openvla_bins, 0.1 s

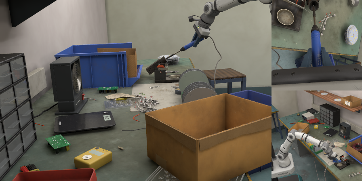R 330 -266 1820, -30 71 64, -21 -70 68, 22. Camera 1201, -5 -96 -27

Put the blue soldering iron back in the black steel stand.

118 133 130 128 128 128 0
